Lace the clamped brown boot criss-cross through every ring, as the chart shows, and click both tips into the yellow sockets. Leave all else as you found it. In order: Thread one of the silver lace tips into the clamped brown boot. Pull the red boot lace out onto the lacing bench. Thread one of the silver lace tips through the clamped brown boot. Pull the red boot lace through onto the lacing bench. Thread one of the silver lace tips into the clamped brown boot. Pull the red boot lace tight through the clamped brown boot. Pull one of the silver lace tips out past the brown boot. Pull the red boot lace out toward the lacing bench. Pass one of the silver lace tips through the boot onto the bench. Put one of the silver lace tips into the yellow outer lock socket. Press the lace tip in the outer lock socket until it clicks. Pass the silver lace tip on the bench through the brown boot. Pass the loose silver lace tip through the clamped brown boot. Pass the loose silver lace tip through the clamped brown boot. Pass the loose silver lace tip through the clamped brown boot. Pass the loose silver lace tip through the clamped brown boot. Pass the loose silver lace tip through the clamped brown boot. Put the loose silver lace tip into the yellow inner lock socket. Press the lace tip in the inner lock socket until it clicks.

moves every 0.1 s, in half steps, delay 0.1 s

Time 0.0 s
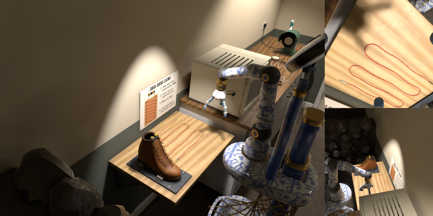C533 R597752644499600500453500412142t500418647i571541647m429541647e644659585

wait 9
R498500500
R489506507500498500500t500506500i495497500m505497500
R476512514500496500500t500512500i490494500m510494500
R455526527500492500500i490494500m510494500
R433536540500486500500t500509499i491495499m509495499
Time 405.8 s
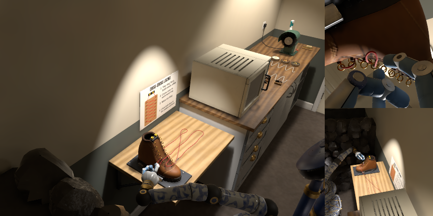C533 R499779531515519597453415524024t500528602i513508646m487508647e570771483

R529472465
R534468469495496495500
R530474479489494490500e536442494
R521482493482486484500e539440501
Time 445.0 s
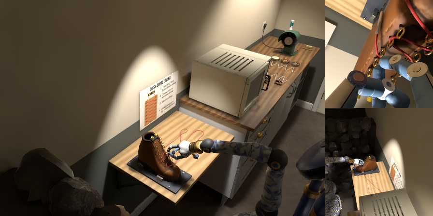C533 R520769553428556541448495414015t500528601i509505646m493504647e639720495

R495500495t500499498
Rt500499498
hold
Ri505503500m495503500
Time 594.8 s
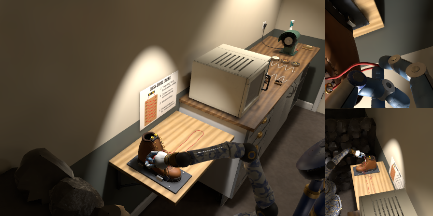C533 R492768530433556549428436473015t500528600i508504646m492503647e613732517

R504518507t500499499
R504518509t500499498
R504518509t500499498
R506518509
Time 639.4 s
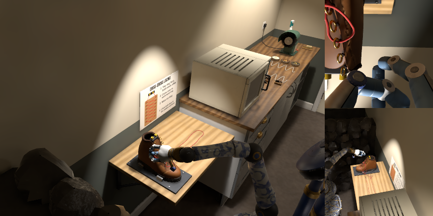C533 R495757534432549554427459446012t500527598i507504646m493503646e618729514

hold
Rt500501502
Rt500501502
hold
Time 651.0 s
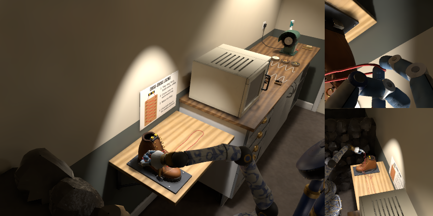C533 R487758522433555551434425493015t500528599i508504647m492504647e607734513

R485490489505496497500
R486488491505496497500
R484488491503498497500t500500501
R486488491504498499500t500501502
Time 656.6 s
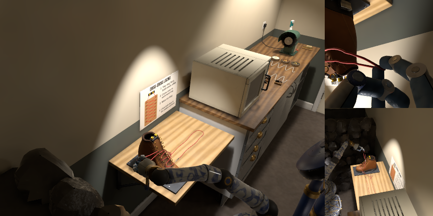C533 R480757515457546578422438493015t500528600i508505647m492504647e581752491

R503516495t500500498
R503516495t500499498e503498514
R503516495t500499498e501500512
R501516498
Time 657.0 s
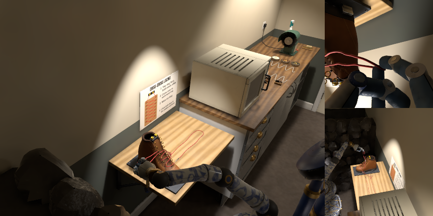C533 R481761514457546578422438493015t500528599i508505647m492504647e582751493

R503516497
R503516497t500500501
R503516497
R503516497t500501502
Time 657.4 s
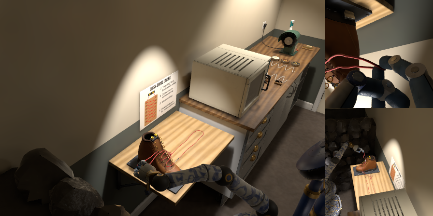C533 R481764514457546578422438493014t500527599i508505647m492504647e583750494

R504516499t500501502
R503516497
R503516497t500499498
R503516497t500499498
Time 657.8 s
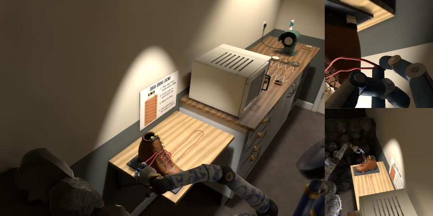C533 R482768513457546578422438493015t500528601i508505647m492504647e583750495

R504514499t500499498
R504508499
hold
hold
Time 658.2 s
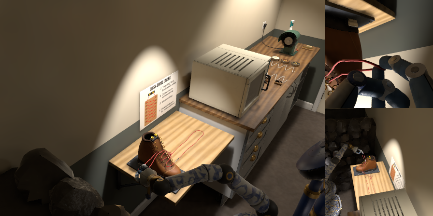C533 R483770513457546578422438493014t500527599i508505647m492504647e584749496

Rt500501501
Rt500501501
R500502498t500501502
hold
R500502498t500499499
R500502498t500499498
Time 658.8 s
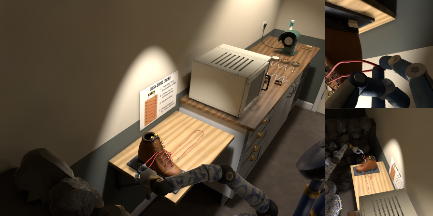C533 R482771513457546578422438493015t500528600i508505647m492504647e584749496

R499504496
hold
R500502498
R499504496
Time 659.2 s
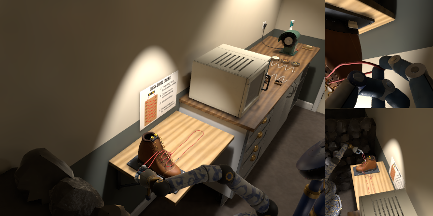C533 R482771512457546578422438493014t500527598i508505647m492504647e584749496

Rt500500501
R500500500t500501502
Rt500501502
R500498500
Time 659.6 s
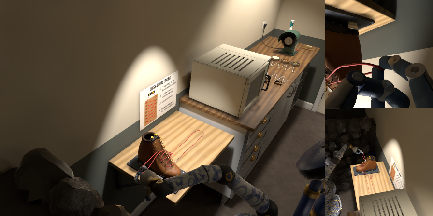C533 R482772512457546578422438493015t500527599i508504647m491503647e583749496

Rt500499498
hold
hold
R500500502
R503500503
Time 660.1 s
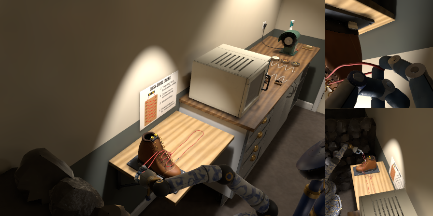C533 R482772512457546578422438493014t500527598i508504647m491503647e583749496

R503500503t500500501
R503500503t500501501
R501502504t500501502
R503502505t500501502
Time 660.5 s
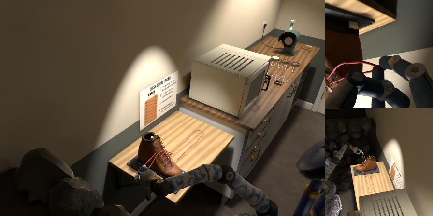C533 R483772513457546578422438493014t500527599i508504647m492504647e584749496

hold
Rt500499498
Rt500499498
Rt500499498
hold
R505506505
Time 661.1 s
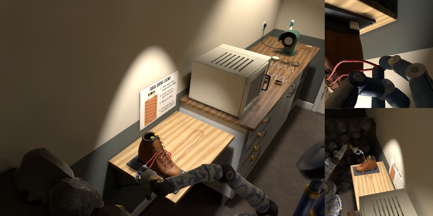C533 R483772513457546578422438493014t500527599i508504647m492504647e584748497

R513512511
R523520517t500501501
R527524518t500501502
R527528520500500500500t500501502
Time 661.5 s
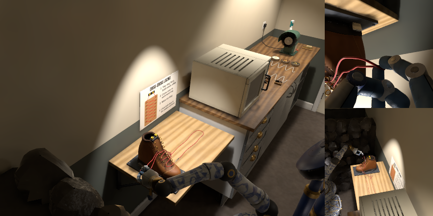C533 R485775515457546578422438493014t500527599i508504647m492504647e587746499

R528526522
R526526523t500499498
R523526521
R520526522
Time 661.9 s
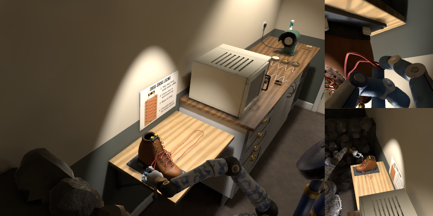C533 R491780520457545578422438493015t500528600i508504647m492504647e592742503

R516524523
R513524522
R513522522t500500501
R513520520
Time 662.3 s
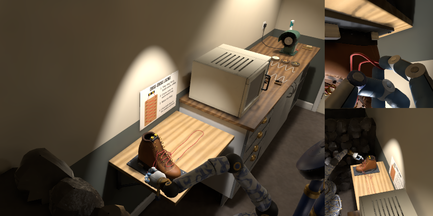C533 R494786524457545578422438493014t500527598i508504647m492504647e595740506

R510516516t500501502
R504510509t500501502
hold
Rt500500498
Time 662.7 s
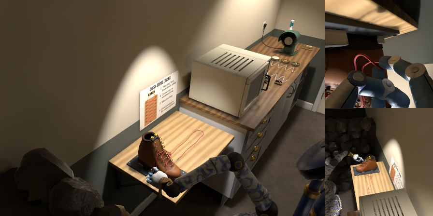C533 R496789527457545578422438493015t500528600i508504647m492504647e596739508

hold
Rt500499498i505503500m495504500
hold
Ri505503500
Rt500500501i505503500m496503500
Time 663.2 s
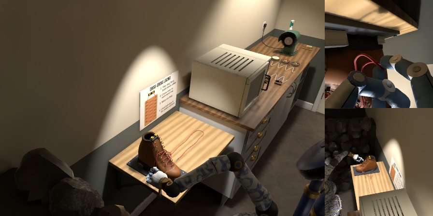C533 R496789527457546578422438493019t500527598i510506647m489506647e596739508

hold
Rt500501502
Rt500501502
Rt500501503
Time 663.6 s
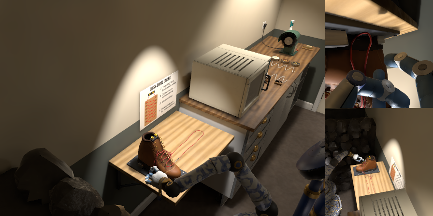C533 R496789527457546578422438493025t500527599i515509647m486509647e596739508

hold
hold
hold
Re499504513
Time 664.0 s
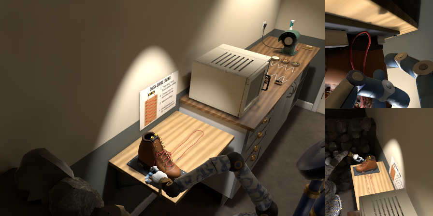C533 R496789527457546578422438493026t500529602i515509647m485509647e596739508

Re496510526
R500500502e492518535
Re490522537
R500500500e490524535
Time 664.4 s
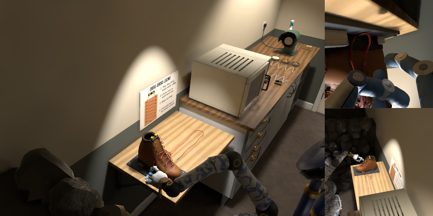C533 R496789527457546578422438493026t500529602i515509647m485509647e595741512

R504494493e496512519
R510488483500498500500e505498503
R517476477500494498500e520482497
R523466482499488496500e535472500
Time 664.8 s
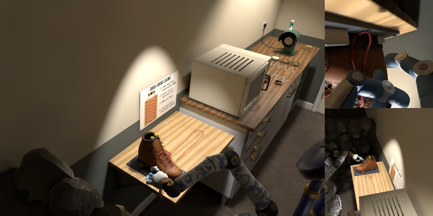C533 R497788526456546577422438493026t500529602i515509647m485509647e594744516

R528454496498480492500e560460509
R531444509498472490500e580452516
R532438515498466490500e596450517
R533438517500462492500e604454513
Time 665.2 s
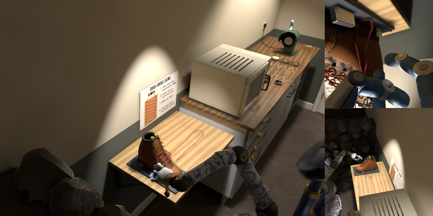C533 R502779524449549571421442482026t500529602i515509647m485509647e606736518

R532442523503458493500e609460510
R530448532505456497500e606472516
R525464544506454501500
R519482555509454504500
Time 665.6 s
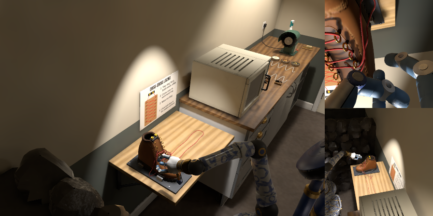C533 R508768528432550554427446458026t500528602i515509647m485509647e628728520

R515492562512456507500
R513496563515458511500
R512496559515462513500e556546583
R510498551513466513500e548548573
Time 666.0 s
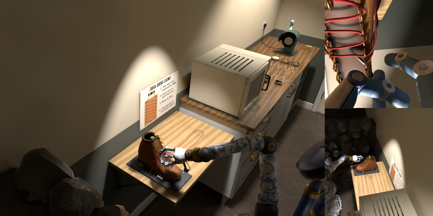C533 R511765539416543534447448433026t500529602i515509647m485509647e643732533

R506500536511476512500e532538550
R505502521506486509500
R502500510503494503500
hold
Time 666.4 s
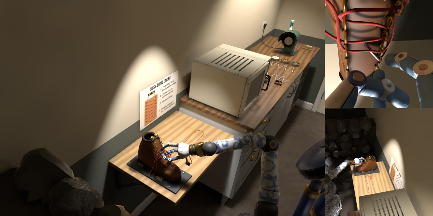C533 R512764546408533521464450421026t500528602i515509647m485509647e651739544

hold
hold
R499500496499504496500
R496498493500510492500
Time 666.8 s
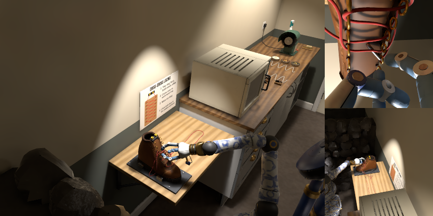C533 R512764547408533520465450421026t500529602i515509647m485509647e651740545

R492496485501520485500
R489496478501530479500
R486496468502538475500
R484496467504544472500
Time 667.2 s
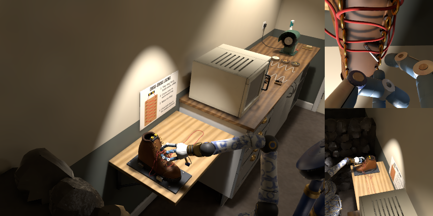C533 R511764544415542532450455426026t500529602i515509647m485509647e645734537

R475502471510542465500e393486437
R465508475514536456500e366516463
R459520481513528450500
R459524483513524450500
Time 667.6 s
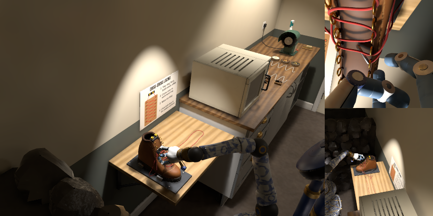C533 R507765540439557556423475442026t500529602i515509647m485509647e624731524

R468522487511516460500
R479514490508510473500
R491506498506506488500
hold
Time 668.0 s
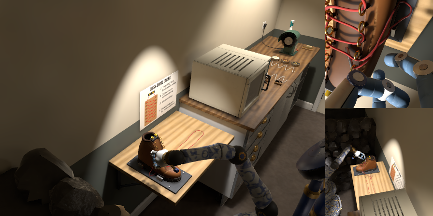C533 R501768537464566566413502450026t500529602i515509647m485509647e601740519

hold
R500500500500500500500
hold
Ri495497500m505497500
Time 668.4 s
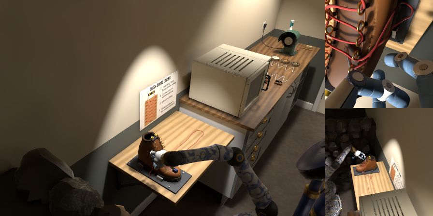C533 R501769537466566567413503452026t500528602i515509647m485509647e599741518

hold
Ri495497500m505497500
Ri494497499m505497499
hold
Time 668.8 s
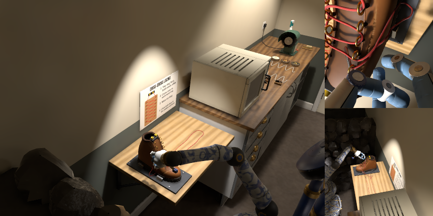C533 R501769537466566567413503452019t500529602i511506647m490506647e599741518

hold
Rt500500499
Rt500500498
Rt500500499
hold
Rt500500501
hold
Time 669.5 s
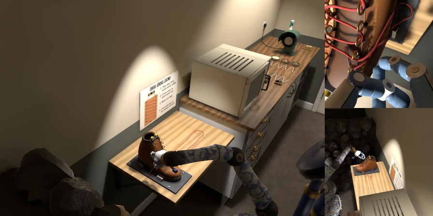C533 R501769537465566567413503452015t500528601i507504646m492505647e599741518

Rt500499498
Rt500499498
R500502500506504501500
R499504502513510503500t500499499
R496508501524518507500t500500499
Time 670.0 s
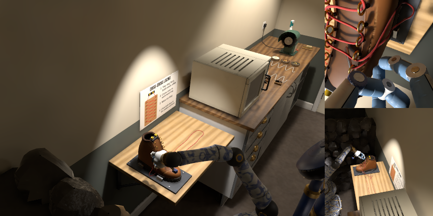C533 R501769537467564569412504453014t500528600i507504646m492505647e599741518

R497512503535524510500
R494516501544526514500t500500501
R495516503547526518500t500500502
R495516503548522520500
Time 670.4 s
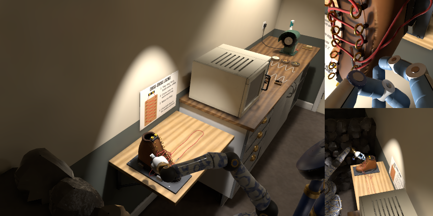C533 R500771539475541588405506470014t500527599i507504646m492504647e593743512

R495514505543518519500t500501501e457538481
R497512503534514515500t500500498
R498508500523508509500
hold
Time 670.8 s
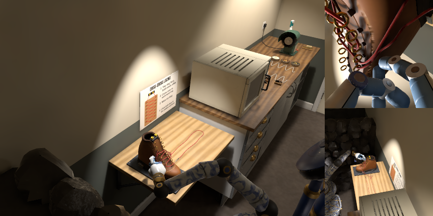C533 R499773540483513598401501483014t500528600i507504646m492504647e585750508

R500500502504502501500
R500500502
R500500500500500500500t500500501
hold
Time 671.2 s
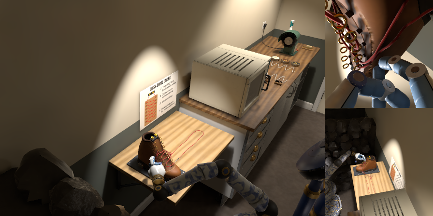C533 R499774540484509598401500484014t500527599i507504646m492504647e584752507

R502500501t500500502
R503502505t500501502
R504500507
R504500507t500500498
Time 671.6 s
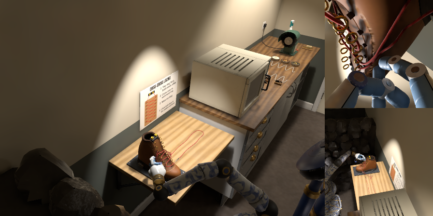C533 R500774540484510598401500484014t500528601i507504646m492504647e584751507

Rt500499498
Rt500499498
hold
R500500500
hold
R500500502t500500501
hold
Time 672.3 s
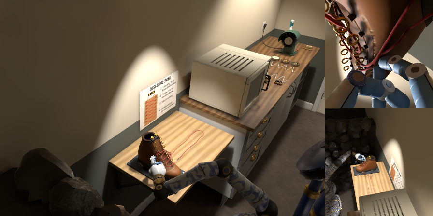C533 R500774541484510598401500484014t500527599i507504646m492504647e584751508

R503500503t500501502
R503500503
R503500503t500500499
R502498501t500499498
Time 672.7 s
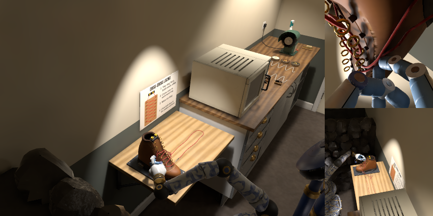C533 R500774542484510598401500484014t500528601i507504646m492504647e585751508

R503498503
hold
R500500500i500499500
hold
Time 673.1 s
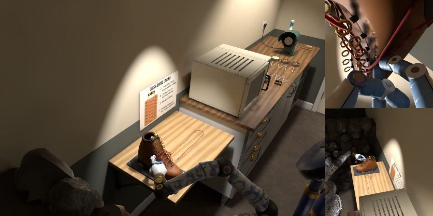C533 R501774542484510598401500484014t500527599i507505646m492505647e585750508

Rt500501501
Rt500501502
hold
hold
R500502502t500499498
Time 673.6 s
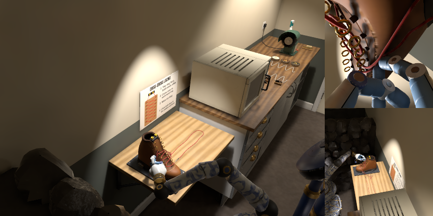C533 R501774542484510598401500484014t500528601i507505646m492504647e585750508

R500504500
R500506500
R500506500
R500506500
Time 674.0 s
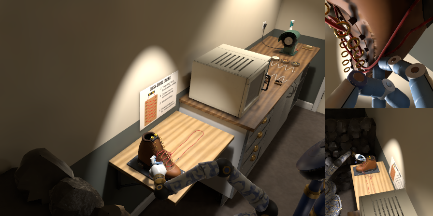C533 R501774542484510598401500484013t500527599i507505646m492504647e585751508

R500506500t500500501
Rt500501501
R500502502t500501502
Rt500501502
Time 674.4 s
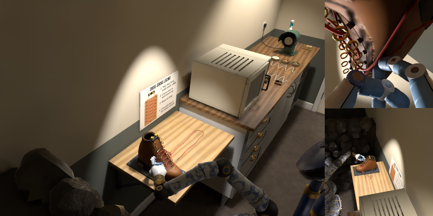C533 R501776542484510598401500484013t500527599i506505646m492504647e585751508

hold
Rt500499499
R500502502t500499498
R500504502t500499498
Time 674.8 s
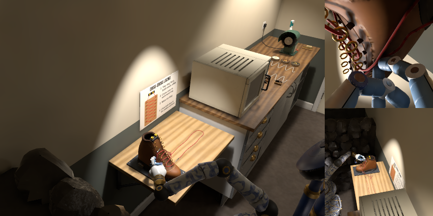C533 R501776542484510598401500484014t500528600i506505646m492504647e584751508

R500506500
hold
R500504502
Rt500501501
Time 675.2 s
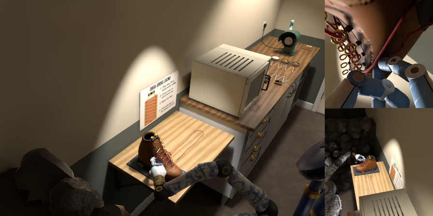C533 R501777541484510598401500484013t500527599i506505646m492504647e584751508

hold
Rt500501502
hold
Rt500499499
